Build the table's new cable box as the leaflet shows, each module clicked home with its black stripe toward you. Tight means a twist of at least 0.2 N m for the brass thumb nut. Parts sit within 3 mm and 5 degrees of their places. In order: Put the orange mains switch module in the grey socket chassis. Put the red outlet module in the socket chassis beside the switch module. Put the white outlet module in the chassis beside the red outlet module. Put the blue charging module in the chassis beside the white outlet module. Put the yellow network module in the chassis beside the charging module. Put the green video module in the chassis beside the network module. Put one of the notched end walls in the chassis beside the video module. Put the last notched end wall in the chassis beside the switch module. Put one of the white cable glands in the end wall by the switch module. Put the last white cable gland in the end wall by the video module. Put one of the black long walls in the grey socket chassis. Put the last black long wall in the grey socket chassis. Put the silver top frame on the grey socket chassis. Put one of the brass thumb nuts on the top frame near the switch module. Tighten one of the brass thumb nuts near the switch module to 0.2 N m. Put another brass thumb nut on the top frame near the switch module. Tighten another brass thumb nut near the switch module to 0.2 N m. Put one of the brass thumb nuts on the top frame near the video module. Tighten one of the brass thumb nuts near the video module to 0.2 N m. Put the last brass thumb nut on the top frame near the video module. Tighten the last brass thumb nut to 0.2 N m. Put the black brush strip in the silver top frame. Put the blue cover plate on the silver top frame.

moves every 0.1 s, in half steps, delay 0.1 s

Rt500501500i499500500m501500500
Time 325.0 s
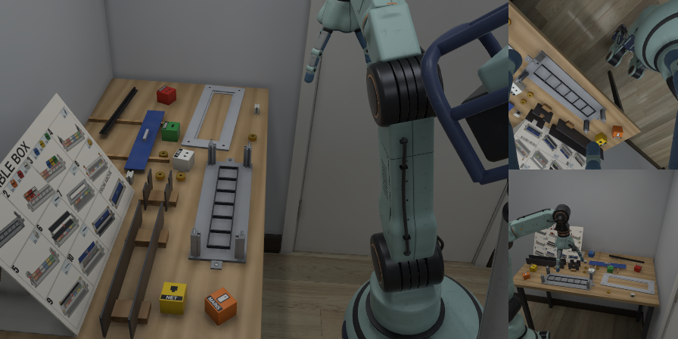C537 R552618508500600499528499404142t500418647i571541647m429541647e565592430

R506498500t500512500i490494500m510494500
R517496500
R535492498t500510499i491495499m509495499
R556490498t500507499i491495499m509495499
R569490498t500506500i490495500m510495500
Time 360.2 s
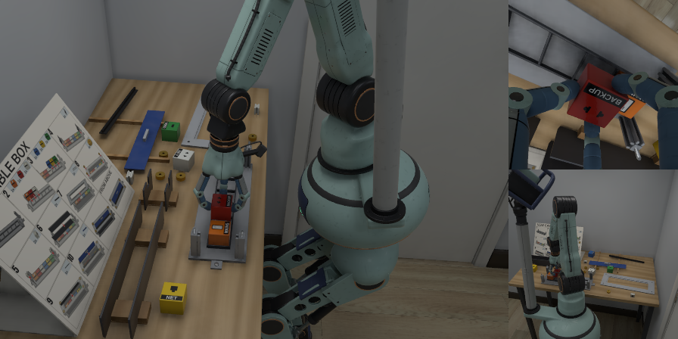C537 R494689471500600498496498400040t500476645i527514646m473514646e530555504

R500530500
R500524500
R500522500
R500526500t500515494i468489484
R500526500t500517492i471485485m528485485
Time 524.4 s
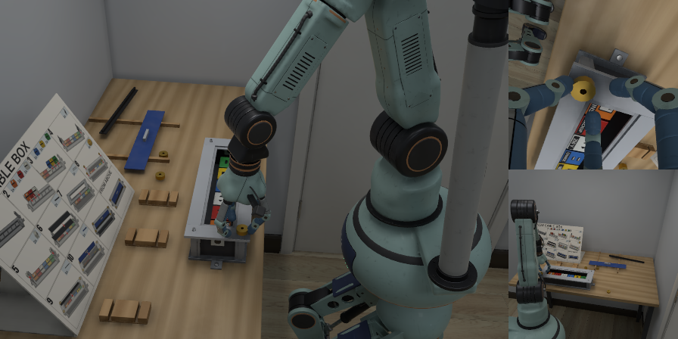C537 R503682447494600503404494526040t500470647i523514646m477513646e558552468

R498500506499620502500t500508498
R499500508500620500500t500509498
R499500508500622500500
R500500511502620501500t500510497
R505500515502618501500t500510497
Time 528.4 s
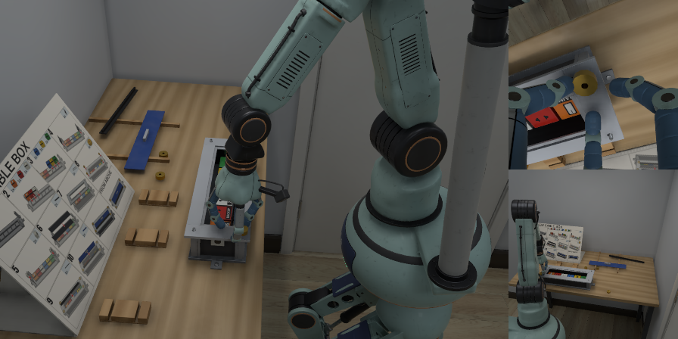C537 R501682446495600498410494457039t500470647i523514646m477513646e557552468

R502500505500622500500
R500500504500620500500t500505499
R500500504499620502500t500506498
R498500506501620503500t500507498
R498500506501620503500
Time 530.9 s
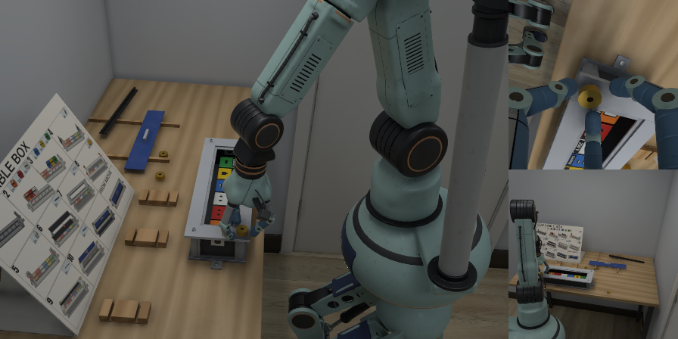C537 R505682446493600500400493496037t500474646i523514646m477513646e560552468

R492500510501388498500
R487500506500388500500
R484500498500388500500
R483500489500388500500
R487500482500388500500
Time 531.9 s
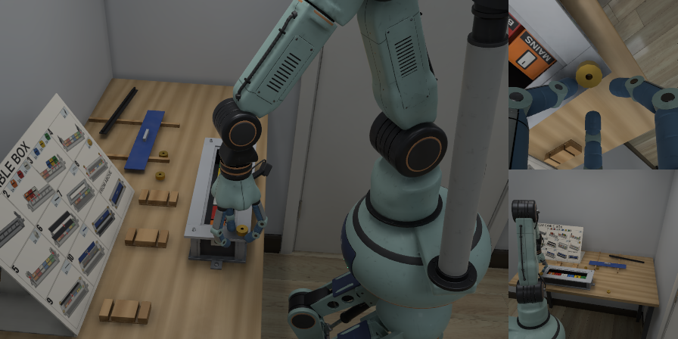C537 R503682440504600495544493410037t500474646i523514646m477513646e554554466

R530500505500424500500
R509500510500512500500
R494502511500586500500t500501500
R493502512500616500500
R496500509500622500500
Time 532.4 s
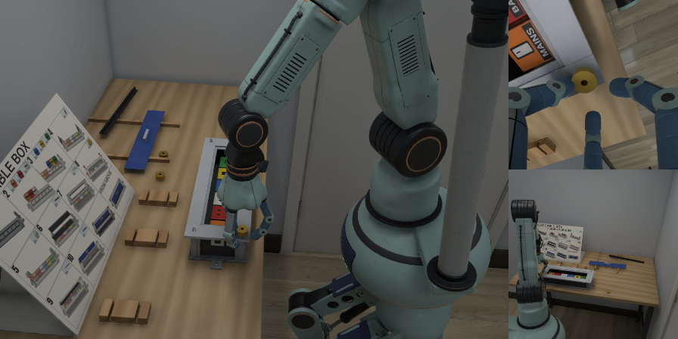C537 R505682441503600495537494407040t500470647i523514646m477513646e556553467

R499500504498622499500t500504499
R497502501498622499500t500506498
R493502502500622500500
R490502503500620500500t500509497
R491500507498620499500t500510497
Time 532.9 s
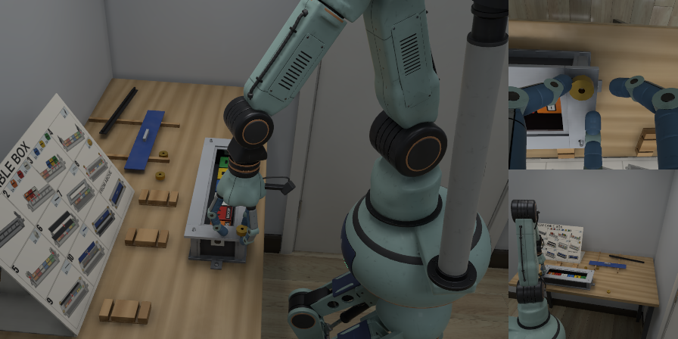C537 R503682443496600496434494425041t500468648i523514646m477513646e557553467

R493500508498622499500t500511497
R492500510499622502500t500512497
R491500512499622502500
R495500513499622502500t500512497
R498500512499622502500
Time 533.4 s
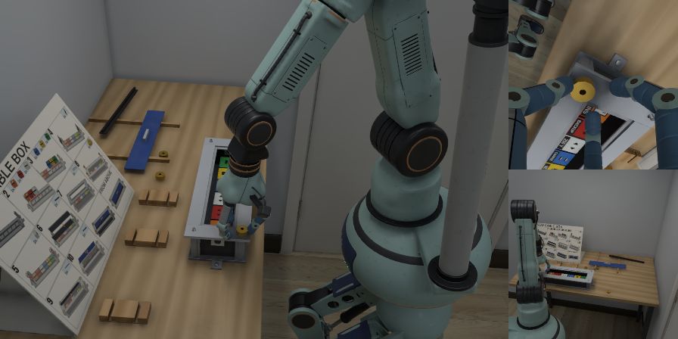C537 R503682447495600503403494526040t500470647i523514646m477513646e557552467

R498498510499620502500t500512496
R499498508499620502500t500512496
R500498504501622503500t500513496
R503500503501622503500
R505500504499620502500t500514495
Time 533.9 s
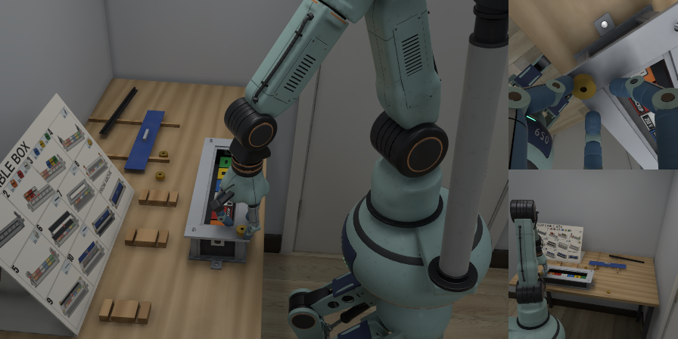C537 R506682449499600508467493594040t500470647i523514646m477513646e557552467

R502500505499604502500t500515495
R494500504501562503500
Rt500516494
Rt500517494
hold
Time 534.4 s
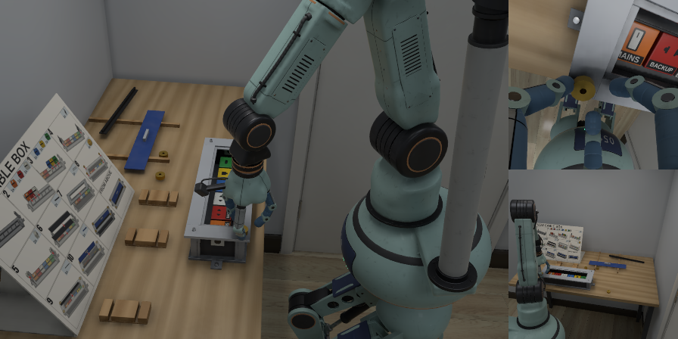C537 R507682449502600507524492597040t500470647i523514646m477513646e557553467

R494500504497498501500t500518494
R491502490490484503500
R489504483489466502500
R491502490491446501500
R496498499496432500500t500507496
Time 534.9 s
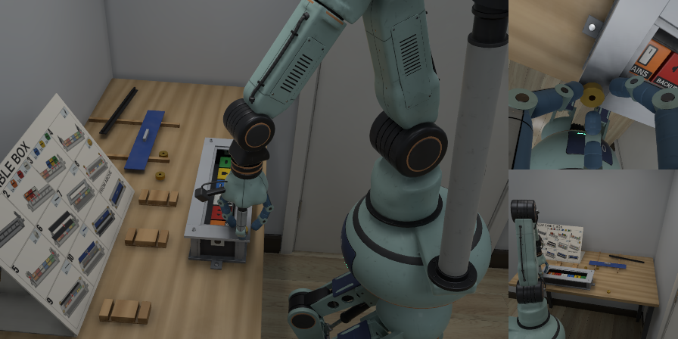C537 R506683446501600501499499600032t500482644i523514646m477513646e557553467

R499498502500428500500t500504497
R499498502500438500500t500501498
R499500502500466500500t500500499
Rt500498501
Rt500497501
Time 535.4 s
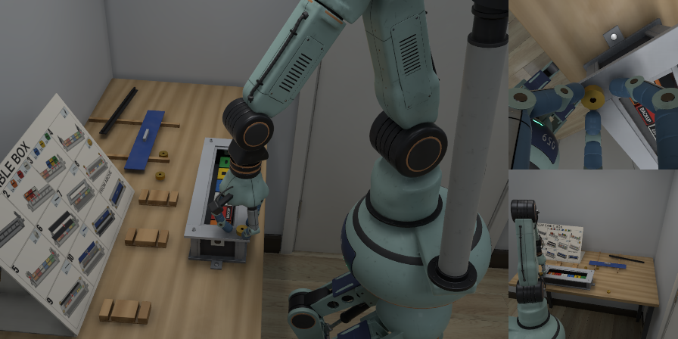C537 R505682446501600501457500590033t500481643i523514646m477513646e557553467

Rt500496502
R500500500t500496502i497498500m504498500
Rt500496502
Rt500497501m504498500
Rt500498501i497498500m504498500
Ri497498500m504498500
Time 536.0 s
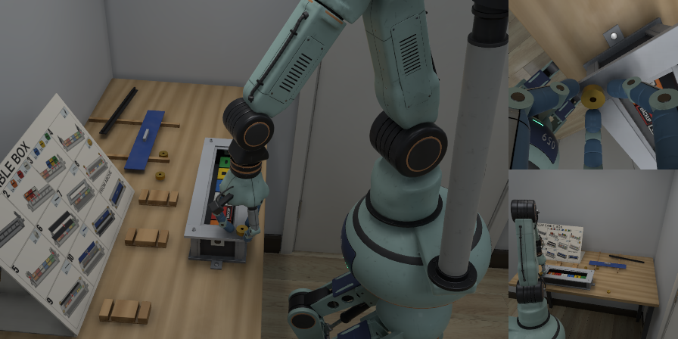C537 R505682446501600501458500591031t500475646i520512646m481511646e557553467

Rm504498500
Ri497498500m504498500
Ri497498500m504498500
Ri497498501m500500499
Rt500501500i501500500m501499499
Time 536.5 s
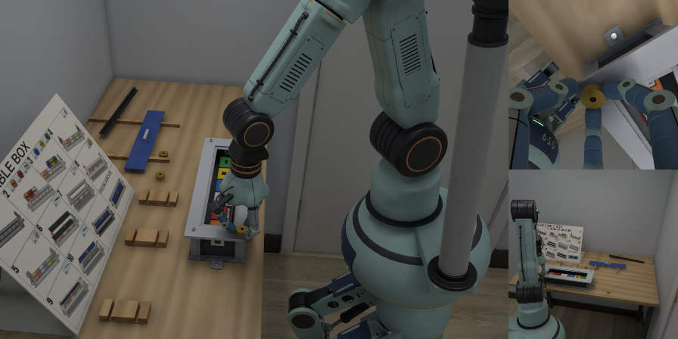C537 R505682446501600501458500591026t500474647i516510647m484509647e557553467

Rt500510497i490494495m512493494
Rt500524488i472484479m530483479
Rt500535476i460477460m542476458
Rt500536473i456476450m545475448
Rt500534474i456476451
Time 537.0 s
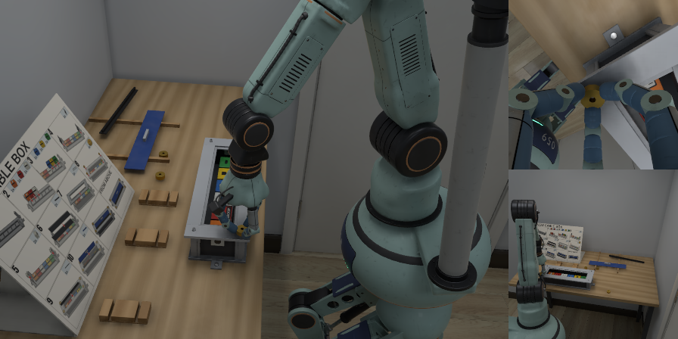C537 R505683446501600501458499591016t500483643i514507645m487507645e556553467

Ri457477452
Rt500533475
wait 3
R500496500500502500500
R500496500500508500500
R500498500498512499500t500532477i457478454m544476450
R500498500498514499500t500528482i460480463m541477459
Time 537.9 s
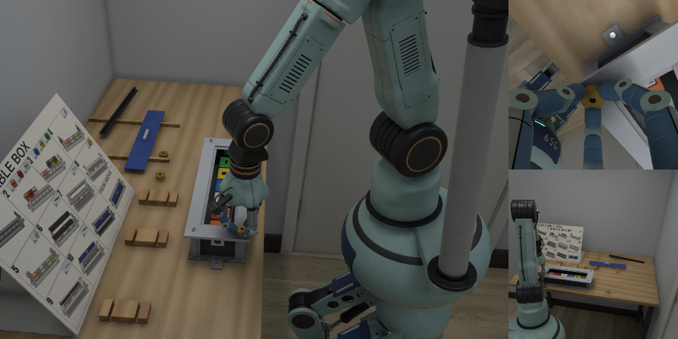C537 R505683446501600501461499592016t500483643i514507645m487508645e556553467

R500496500500514500500m541477458
R501496498499514502500t500529481i459481461m542476456
R501498498499514502500t500524485i463485469m537478465
R500498500500514500500t500526484i460484465m539476461
R500498500500514500500t500527482i459484463m539475459
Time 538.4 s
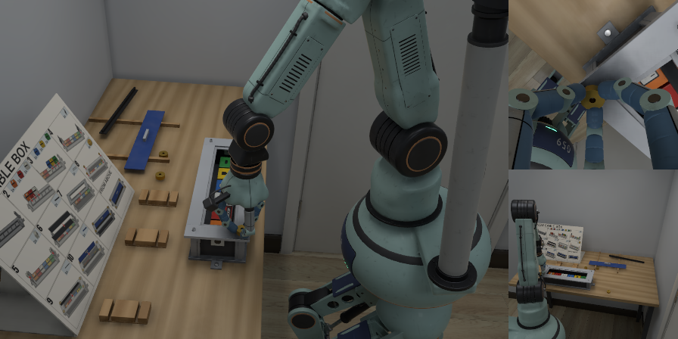C537 R505683446501600501474499597016t500483643i515505645m488509645e556553467

R501498498500514500500t500522487i463487471m535477467
R501498498500514500500t500526484i459486465m538475461
R500498500498516499500t500529480i456484458m540473453
R500498500498516499500t500532476i454483452m542471447
R500498500499514502500
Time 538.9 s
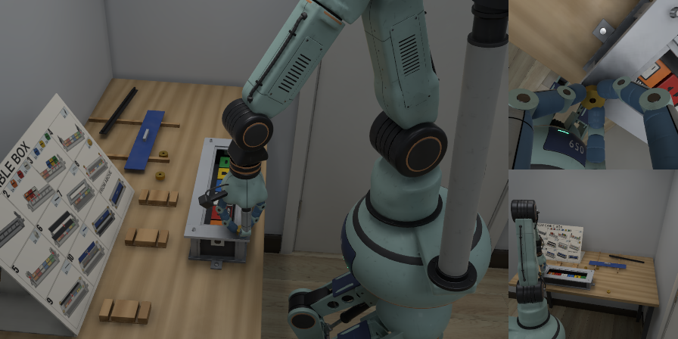C537 R505683446501600501489500599016t500484643i516503644m489511645e556553467

R500496500499514502500t500532477i453485452m541469447
R500496500500516500500
R500496500500516500500
R500496500500516500500
R500496500500516500500t501531478i451488452m539467446
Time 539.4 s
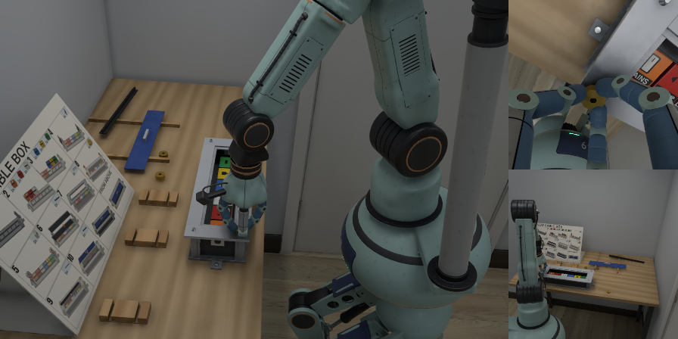C537 R506683446501600501501499600016t500484643i517502644m491512645e556553467

R498496499500514500500
R498496499500514500500t501531478i450489452m538465446
R500496500500516500500
R499496502500516500500t501530478i450491452m537464445
R499496502500516500500
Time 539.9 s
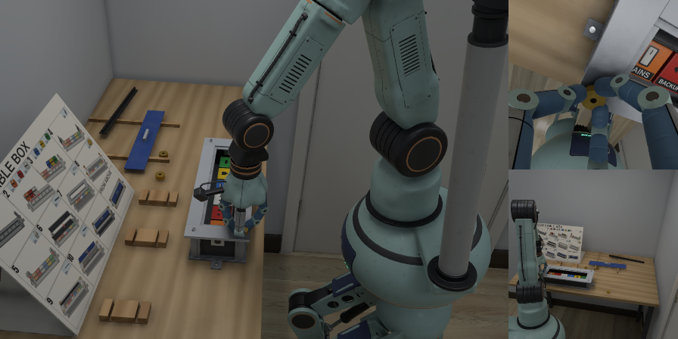C537 R506683446501600501514499599016t500484643i517500644m492513644e556553467

R500496500499516502500t501530479i450493453m536463445
R500496500499516502500t501530478i449494453
R499496502500514500500t501530479i449495453m534461446
Rt502530478
R497496501500504500500t502531478
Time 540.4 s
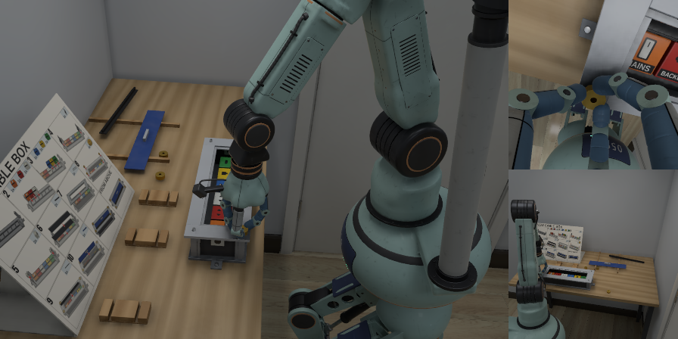C537 R506683446501600501526499597016t500484643i517497643m494514644e557553467

Rt502531478i449498454m532460446
Rt502531478m532459446
Rt501520488i458495468m530467461
Rt500504499i493500498m506492496
Rt500498500i501501500m499501500
Rt500497500i503503500m497502500
Rt500494500i506507500m491503500
Rt500491502i508509502m488502501
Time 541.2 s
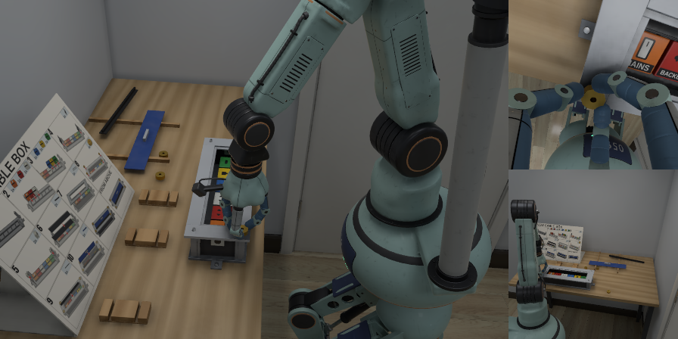C537 R505682446501600501527499596023t500480644i519498643m491517645e557553467

Ri504512503m486498502
Rt500498502i501510502m491497501
Ri499507501
Rt500501501
R500494500i500502501
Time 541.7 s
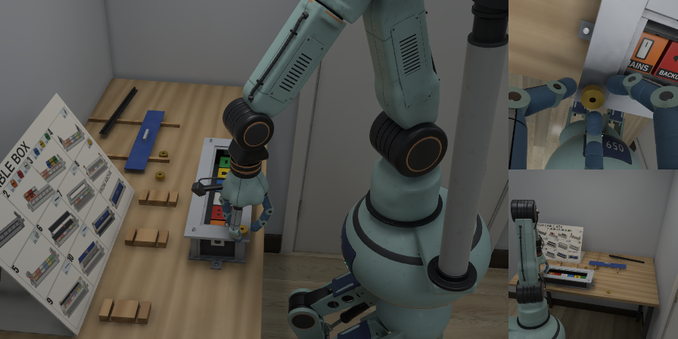C537 R505682446501600501527499596037t500473646i524511646m477514646e557553467

R500480500m500499500
R495470507500494500500
R479468526500478500500
R466474545500464500500
R455486556500456500500
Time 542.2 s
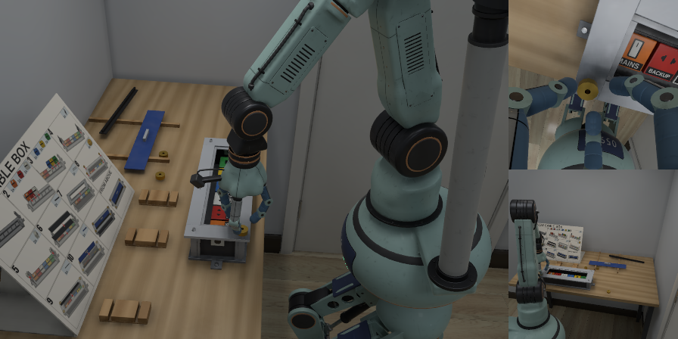C537 R503676449501600501516499599038t500473647i524513647m477514646e560551469

R450496564500448500500m500500501
R446500569500442500500
R439502575502438501500
R438502579502434501500
R437502581502432501500
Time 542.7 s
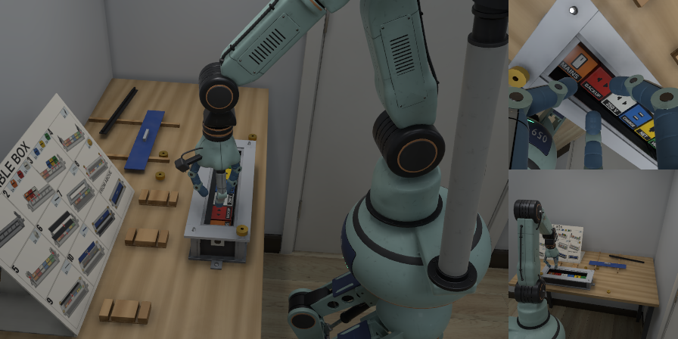C537 R490675466501600500471500596038t500473647i524513647m477514647e554554471

R435502582502432501500
R435502582502432501500
R435502582500432500500
R437502583500432500500
R437502583501432503500
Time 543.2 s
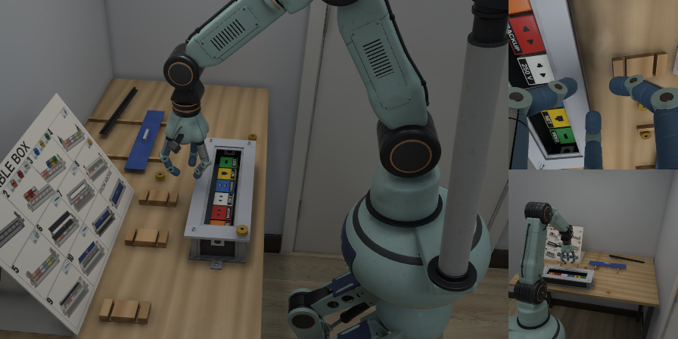C537 R470676491502600500416502555038t500473647i524513647m477514647e538562479

R435510580501432503500
R439526577502434501500
R444546569502442501500
R459570551502458501500
R476578529501474503500
